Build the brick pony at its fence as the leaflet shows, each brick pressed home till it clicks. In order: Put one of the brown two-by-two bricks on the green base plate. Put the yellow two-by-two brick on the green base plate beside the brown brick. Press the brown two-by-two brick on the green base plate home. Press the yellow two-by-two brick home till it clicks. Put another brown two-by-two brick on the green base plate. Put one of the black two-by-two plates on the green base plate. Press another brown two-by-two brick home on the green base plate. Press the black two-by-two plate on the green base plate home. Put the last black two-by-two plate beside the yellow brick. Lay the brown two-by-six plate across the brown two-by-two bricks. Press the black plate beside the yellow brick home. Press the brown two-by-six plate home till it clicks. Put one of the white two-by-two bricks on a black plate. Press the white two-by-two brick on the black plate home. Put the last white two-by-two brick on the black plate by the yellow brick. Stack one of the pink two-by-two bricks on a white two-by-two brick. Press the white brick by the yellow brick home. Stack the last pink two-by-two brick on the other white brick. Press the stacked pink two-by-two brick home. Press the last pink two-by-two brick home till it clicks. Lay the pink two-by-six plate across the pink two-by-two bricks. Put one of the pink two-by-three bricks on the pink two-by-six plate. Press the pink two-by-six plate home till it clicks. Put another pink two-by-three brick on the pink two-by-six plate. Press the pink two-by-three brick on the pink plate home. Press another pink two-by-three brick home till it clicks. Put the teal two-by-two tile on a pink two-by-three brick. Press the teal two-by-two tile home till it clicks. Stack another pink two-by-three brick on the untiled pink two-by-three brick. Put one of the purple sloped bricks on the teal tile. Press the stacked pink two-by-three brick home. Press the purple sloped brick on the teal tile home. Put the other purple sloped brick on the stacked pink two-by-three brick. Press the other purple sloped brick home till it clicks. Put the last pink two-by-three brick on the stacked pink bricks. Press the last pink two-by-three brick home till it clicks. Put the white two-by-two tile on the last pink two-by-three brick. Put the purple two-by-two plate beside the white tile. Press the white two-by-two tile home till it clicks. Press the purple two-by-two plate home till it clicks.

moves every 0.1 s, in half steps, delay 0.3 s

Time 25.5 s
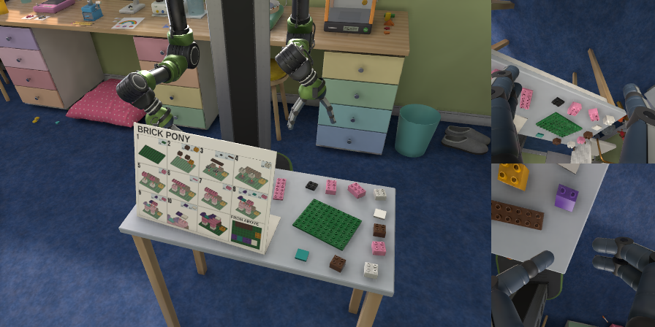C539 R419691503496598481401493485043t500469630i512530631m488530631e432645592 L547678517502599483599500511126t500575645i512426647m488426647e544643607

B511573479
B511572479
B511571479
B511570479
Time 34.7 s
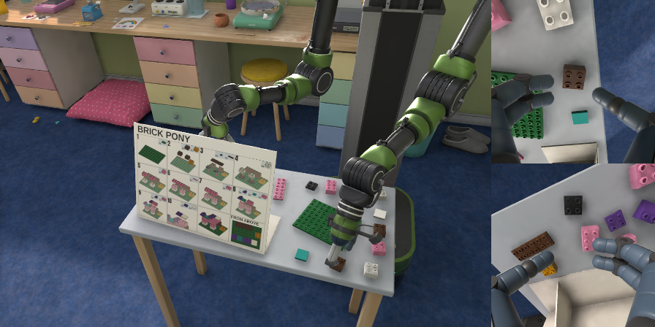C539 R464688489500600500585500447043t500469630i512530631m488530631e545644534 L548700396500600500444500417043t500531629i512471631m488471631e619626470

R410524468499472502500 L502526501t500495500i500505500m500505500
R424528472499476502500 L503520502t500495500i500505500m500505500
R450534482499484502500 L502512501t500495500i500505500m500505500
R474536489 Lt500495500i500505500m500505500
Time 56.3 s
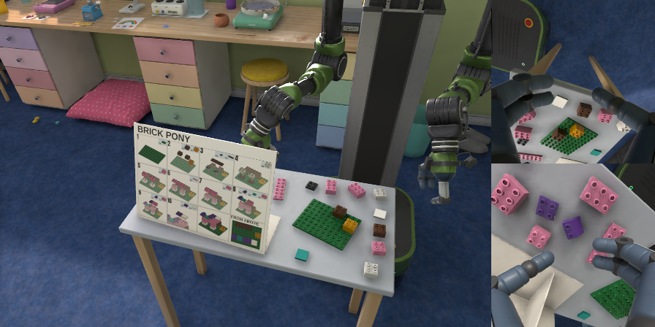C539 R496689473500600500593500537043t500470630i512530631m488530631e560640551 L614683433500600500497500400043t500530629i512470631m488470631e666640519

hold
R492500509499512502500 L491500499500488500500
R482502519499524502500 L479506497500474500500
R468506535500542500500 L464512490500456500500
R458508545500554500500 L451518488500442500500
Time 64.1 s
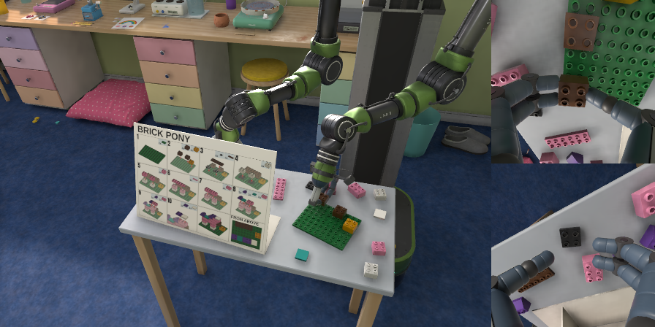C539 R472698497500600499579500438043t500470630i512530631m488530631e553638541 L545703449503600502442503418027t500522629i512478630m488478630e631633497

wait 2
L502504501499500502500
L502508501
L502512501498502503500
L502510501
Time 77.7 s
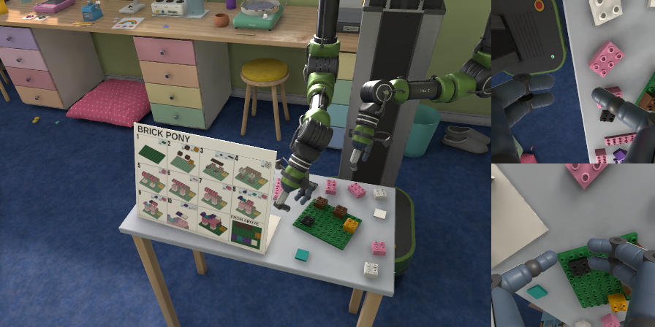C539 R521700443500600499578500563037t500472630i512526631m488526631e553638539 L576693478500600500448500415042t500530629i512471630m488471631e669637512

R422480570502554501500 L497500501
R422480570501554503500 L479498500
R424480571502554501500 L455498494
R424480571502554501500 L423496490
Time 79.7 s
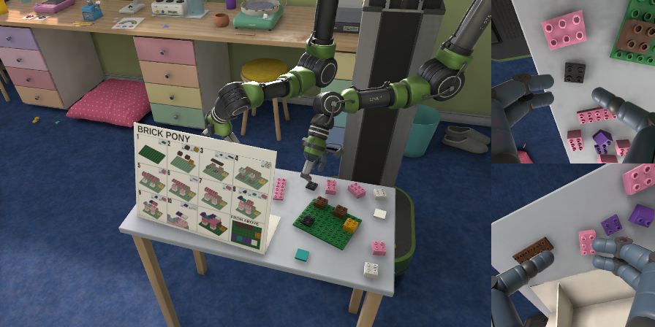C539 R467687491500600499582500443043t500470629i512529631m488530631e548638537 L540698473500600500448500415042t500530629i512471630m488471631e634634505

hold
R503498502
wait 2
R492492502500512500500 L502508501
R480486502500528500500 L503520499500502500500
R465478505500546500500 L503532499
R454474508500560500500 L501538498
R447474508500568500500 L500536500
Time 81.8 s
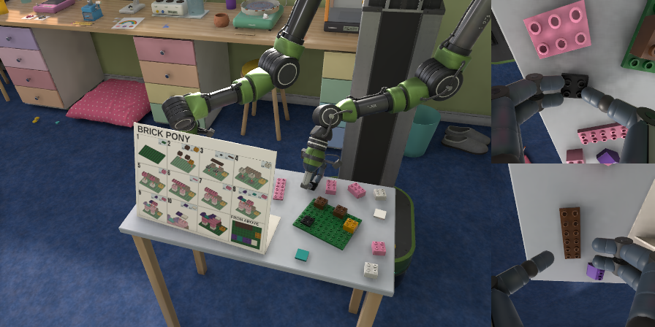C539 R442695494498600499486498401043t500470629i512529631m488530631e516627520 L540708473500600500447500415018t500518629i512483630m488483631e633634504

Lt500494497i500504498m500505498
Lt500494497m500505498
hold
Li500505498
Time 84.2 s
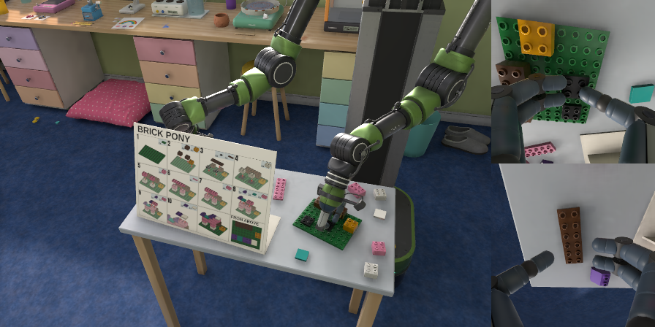C539 R441698494499600500483500401043t500470629i512529631m488530631e513626519 L546703425499600500443500418014t500516629i512484631m488484631e626629487

hold
L502502501499502497500
L502504501499504495500
L500506500
L502508501
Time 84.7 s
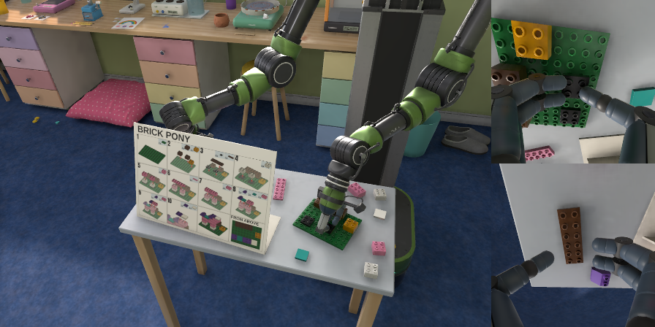C539 R441698494499600500483500401043t500470629i512529631m488530631e513626519 L546704425499600500443499418014t500516629i512484631m488484631e626629487

L502510501
L503510502
L502510501
L502512501
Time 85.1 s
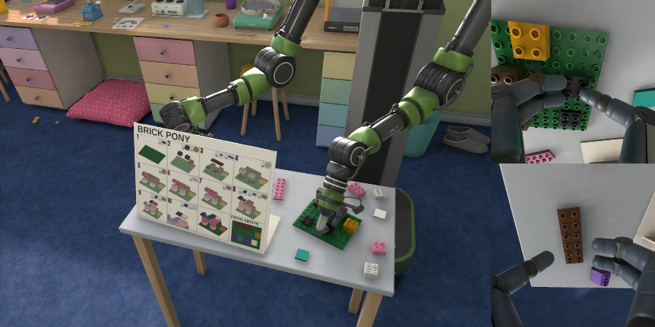C539 R441698494499600500483500401043t500470629i512529631m488530631e513626519 L546705424501600499441500419014t500516629i512484631m488484631e625628486

hold
hold
R500498500
hold
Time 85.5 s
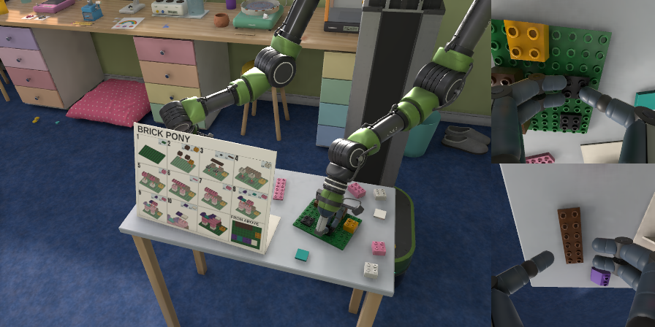C539 R442698494499600500483499401043t500470629i512529631m488530631e513626519 L546706424501600499442500419015t500516629i512484631m488484631e625628486

hold
R499508502 L503502502t500497499i500503499m500503499
R497518501501498498500 L503500502t500499500i500501500m500501500
R496528502 Lt500502500i500498500m500498500
R496534502 L503498502t500503500i500497500m500497500
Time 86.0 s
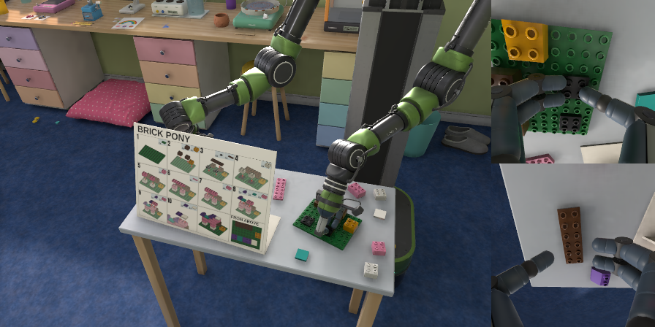C539 R441698494499600500483499401043t500470629i512529631m488530631e513626518 L546707424501600499442500419015t500516629i512484630m488484631e624628486

R499534502 L502492501t500505500i500495500m500495500
R502530501t500504500i500496500m500496500 L502486501t500497501i500504500m500505500
R502522501t500505500i500495500m500495500 L500484500t500496501i500505500m500505500
R503518502t500505500i500495500m500495500 L501486498502500501500m500505500
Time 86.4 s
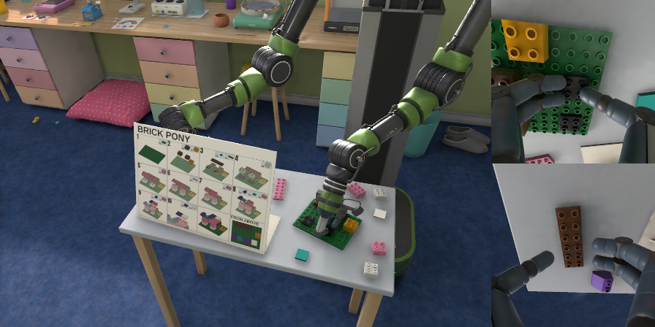C539 R440703494500600500484500401043t500470629i512529631m488530631e511624517 L546707424501600499442500419017t500517629i512483630m488483631e625628486

Rt500505500i500495500m500495500 L501488498t500495500i500505500m500505500
R502504501t500505500i500495500m500495500 L501492498502502504500t500495500i500505500m500505500
R502500501t500505500i500495500m500495500 Lt500495500i500505500m500505500
Rt500505500i500495500m500495500 Lt500495500i500505500m500505500
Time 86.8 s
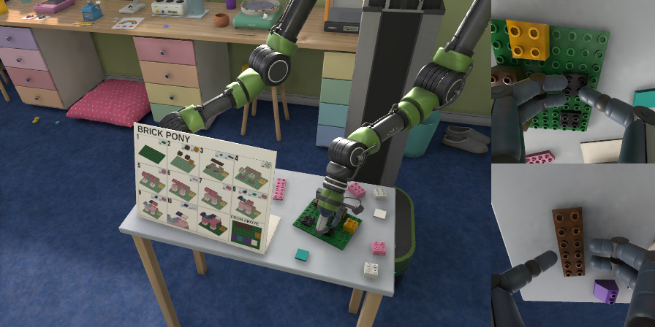C539 R440707494500600500484500401034t500474629i512525631m488525631e509623516 L546705424501600499441500419012t500515630i512486631m488486631e625628486

Rt500505500i500495500m500495500 L502500501500500500500t500495500i500505500m500505500
Rt500505500i500495500m500495500 Lt500498500i500502500m500502500
Rt500505500i500495500m500495500 Lt500497499i500502499m500502499
Rt500505500i500495500m500495500 L502500501t500495497i500503498m500504498
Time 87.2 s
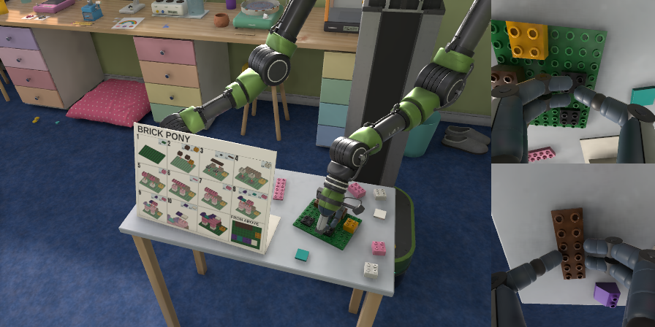C539 R440708494500600500484500401023t500480629i512519631m488520631e509623516 L545704424500600500441500419001t500509630i512491631m488491631e625628486

Rt500501499i500499499m500499499 Lt500494496i500505498m500505497
Rt500503498i500498498m500498498 L502504501i500504498
Rt500505496i500496497m500496497 L502510501t500499500i500501500m500501500
Rt500507496i500495497m500495497 L503516502
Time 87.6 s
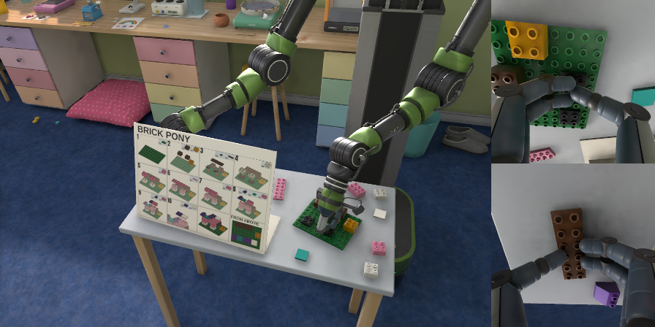C539 R440708494500600500484500401015t500484630i512515632m488516631e509623516 L545704424500600500441500419000t500505629i512494630m488495630e625628486

Rt500505497i500496498m500496498 L503518502
L505520503t500499500
L509524505t500499499i500501500m500502499
L509528505t500497498i500503499m500503499
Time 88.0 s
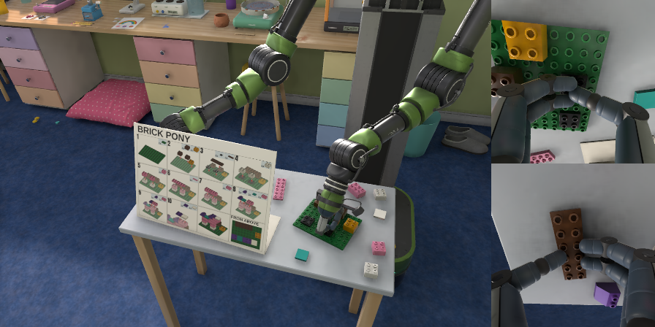C539 R440708494500600500484500401015t500484629i512515631m488516631e509623516 L545706424500600501441501419000t500504629i512495630m488495630e625628486

Lt500496497i500503499m500504499
Lt500496498
L508524502m500503501
hold
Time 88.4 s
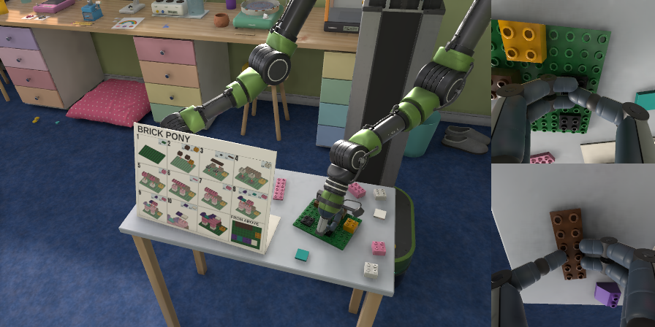C539 R441708495500600500484500401015t500484629i512515631m488516631e508622516 L546707424500600500441500419000t500503627i512496628m488497628e625628486

hold
Lt500497499
Li500502502
R499500497
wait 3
R504478498500496500500 L504504500
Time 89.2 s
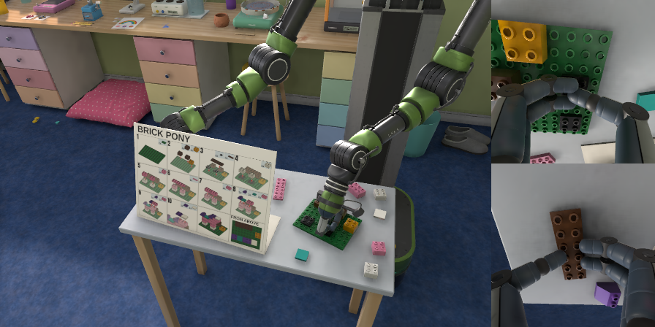C539 R440708495500600500484500401015t500484629i512515631m488516631e508622516 L546707424499600500441500419000t500503626i512497627m488497627e625628486

R514460496500490500500 L501484498
R539456493500476500500 L501474498
R568464491500460500500 L504466500500498500500m500502500
R589474490500448500500 L520464509500484500500t500504500i500496500m500496500
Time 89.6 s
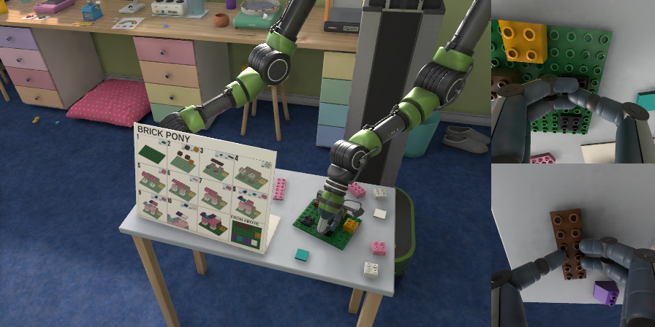C539 R440707494500600500485500401015t500484629i512515631m488516631e508622516 L546707424500600500441500419000t500503627i512497628m488497628e625628486

R597480489500442500500t500506497m500495498 L540468519500470500500t500517502i500485501m500485501
R599488486502440501500i500495498 L566472534500460500500t500524502i500481501m500480501
R599492486502440501500 L587474546500456500500t500522501i500480501m500480501
R599494486500440500500 L605478559500458500500i500486501m500485501
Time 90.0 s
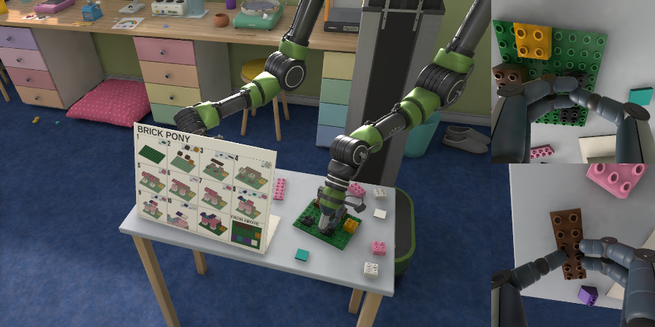C539 R451701492500600500507500400015t500484629i512515631m488516631e521630521 L547702424500600501445501417000t500506628i512495629m488495629e626629487

R599494486500440500500i500496498m500496498 L614480567500462500500
R598492483500440500500t500505497 L618482571501466498500i500496500m500496500
R598492483500438500500 L620482572499470497500
R596492482500438500500 L622484573499472497500
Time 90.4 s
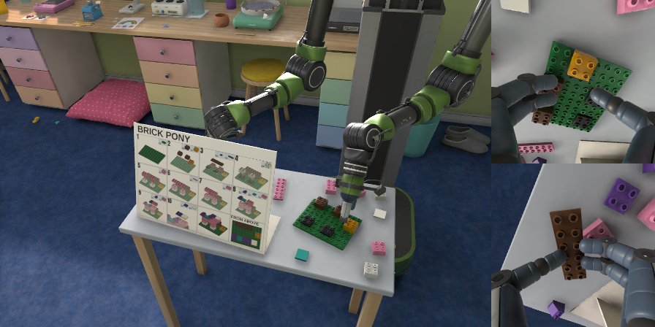C539 R467700489500600501541501409014t500484629i512515631m488516631e538636528 L561698432499600501466500406039t500530629i512473631m488473631e637634495

R595494479500440500500 L622486573501476498500
R594494474500440500500 L615488569501478498500
R592494470498440499500 L603490562501482498500
R591494467498440499500 L582492550501486498500
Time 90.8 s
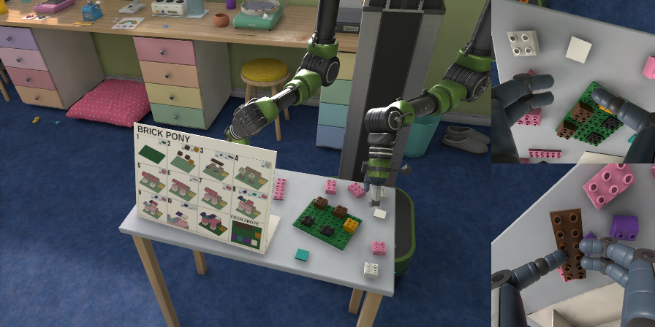C539 R483699486499600501571501429015t500484629i512515631m488516631e551638538 L581695444500600500484500401043t500531629i512471631m488471631e655638507

R588494464498440499500t500506497m500495498 L563494539500488500500
R589494459498440499500 L539496525
R586494455498440499500
R586494453498440499500m500495497
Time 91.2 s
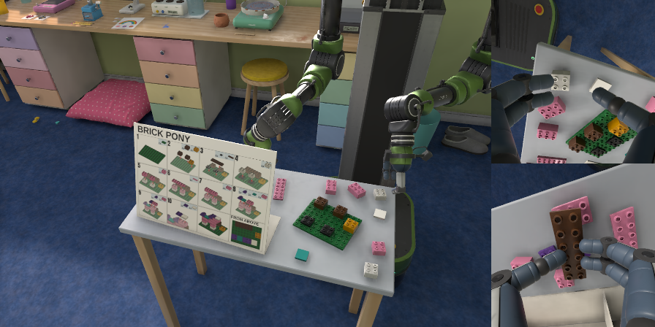C539 R499698481499600501591501458015t500484629i512515631m488516631e557638547 L597693454500600500494500400043t500531629i512471631m488471631e670637517

R583494449498440499500
R583494444498442499500
R582492443498442499500
R581492441498442499500
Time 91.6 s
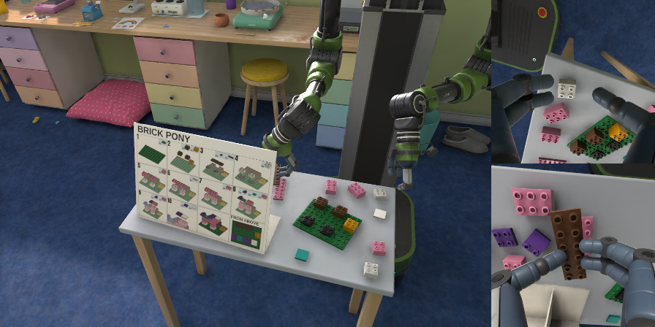C539 R513697473498600500600502492015t500484629i512515631m488516631e558637553 L601693456500600500496500400043t500531629i512471631m488471631e675636519

R579492440498442499500
R579494440500442500500
R581494441500442500500
R581494441498442499500
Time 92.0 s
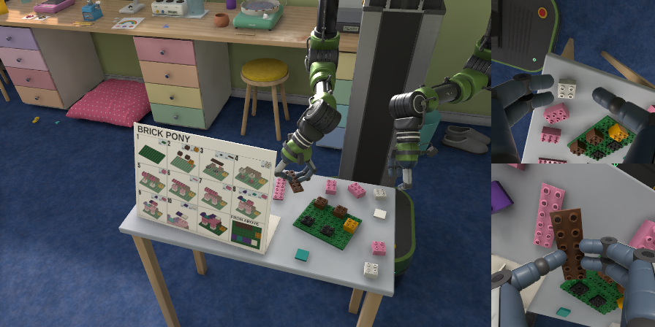C539 R527696463498600500597502526015t500484629i512515631m488516631e555637554 L601693456500600500496500400043t500531629i512471631m488471631e675636519

R577496443498442499500
R572500447498446499500
R564506454498452499500
R548516465498466499500
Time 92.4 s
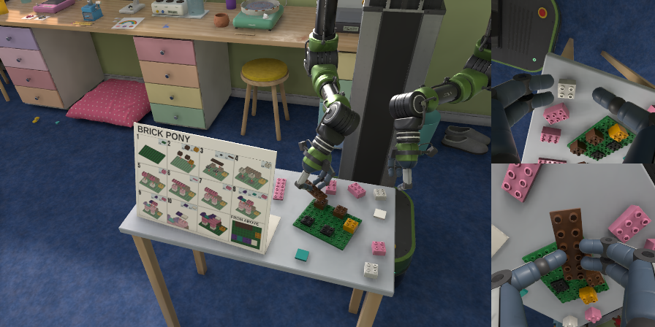C539 R540695453498600499582502557015t500484629i512515631m488516631e553637550 L601693456500600500496500400043t500531629i512471631m488471631e675636519

R529526478498478499500
R514522492m500496498
R506512497t500505498i500497499
hold
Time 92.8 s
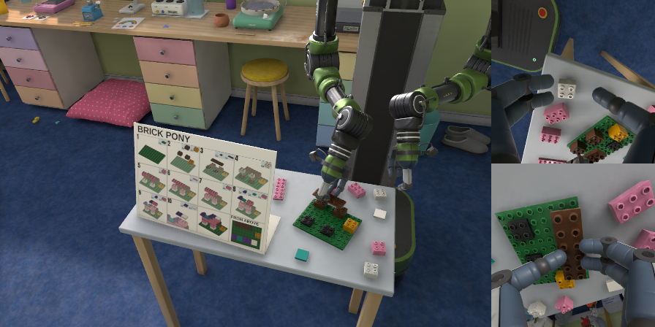C539 R550696445498600499565502576015t500484629i512515631m488516631e553638546 L601693456500600500496500400043t500531629i512471631m488471631e675636519

hold
hold
hold
hold
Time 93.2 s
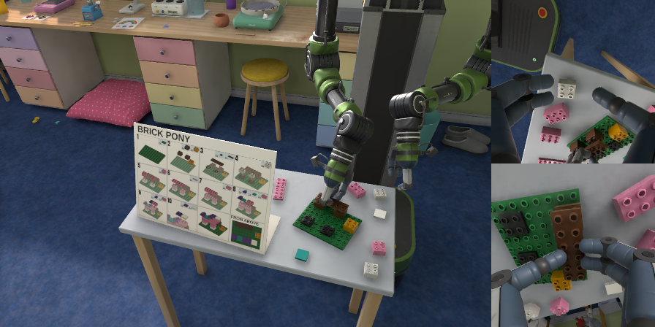C539 R551699445499600498562502578014t500484630i512515631m488516631e553638545 L601693456500600500496500400043t500531629i512471631m488471631e675636519

R500498504
L499500502
R500500504
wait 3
R501502503502498501500
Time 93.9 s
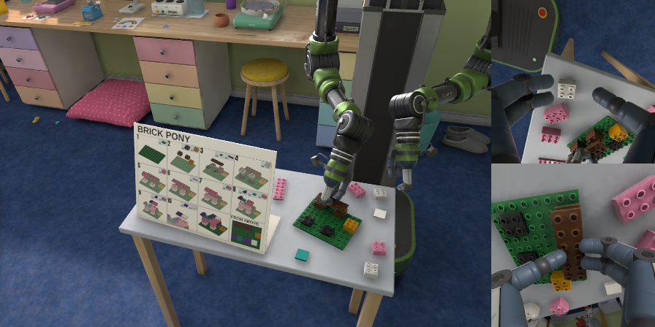C539 R551699445499600498563502578014t500484630i512515631m488516631e553638545 L601693456500600500496500400043t500531629i512471631m488471631e675636519

R500506504503496502500
R501508503
R501508503
R501508503
R501510503
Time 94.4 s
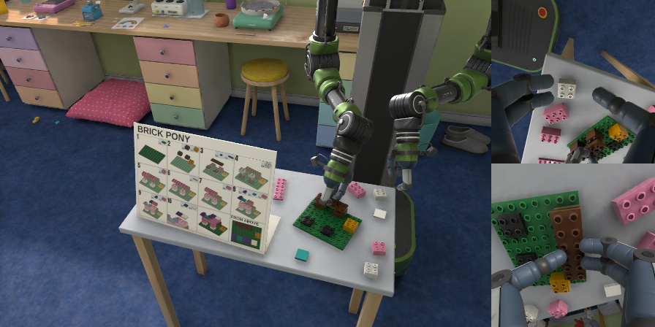C539 R551700445498600499562502579014t500484630i512515631m488516631e553638545 L601693456500600500496500400043t500531629i512471631m488471631e675636519

R499512502
R500512500
Rt500505497
Rt500506497i500496499m500495498
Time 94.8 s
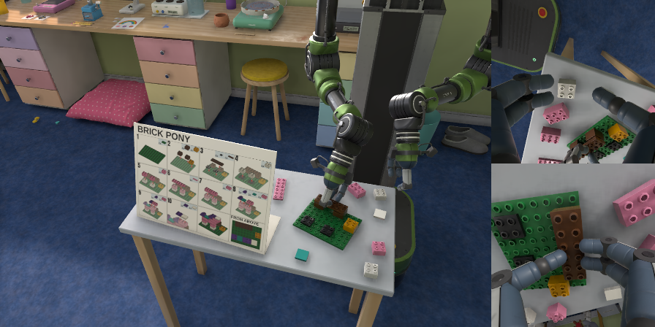C539 R551701445498600500561502579015t500484629i512515631m488516630e553638545 L601693456500600500496500400043t500531629i512471631m488471631e675636519

Rt500506497i500495499
R501510503
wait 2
R501506503t500503498i500497499m500497499
R501500503t500501500i500499500m500499500
Rt500499500i500502500m500502500
R500498500t500497500i500503500m500503500
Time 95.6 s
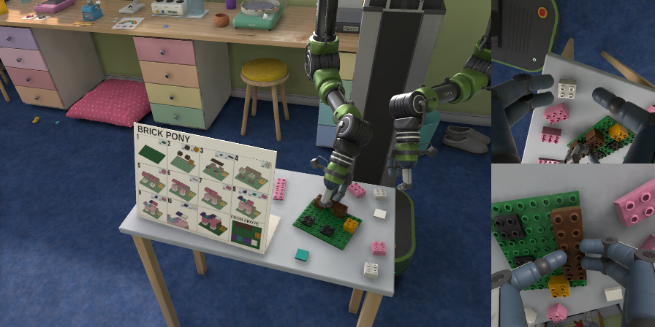C539 R551701445498600499561502579015t500484629i512516630m488516630e553638545 L601693456500600500496500400043t500531629i512471631m488471631e675636519

R502494501t500495500i500505500m500505500
R502488501t500503501i500496500m500496500
R499486502501498498500t500504501i500496500m500495500
R497488501499496497500
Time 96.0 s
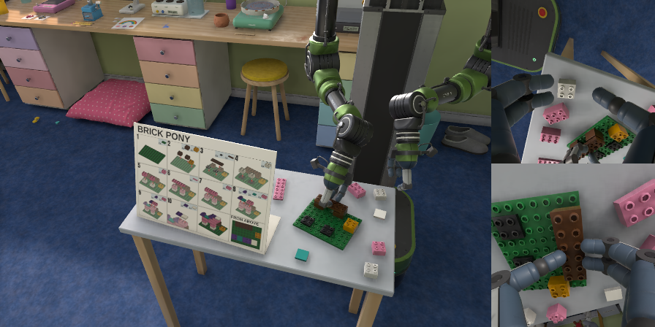C539 R551701445498600500561502579018t500482628i512517630m488518630e553638545 L601693456500600500496500400043t500531629i512471631m488471631e675636519

R496492500499496497500t500505500i500496500m500495500
R498496499499496497500t500505500i500496500m500495500
Rt500505500i500496500m500495500
Rt500505500i500496500m500495500
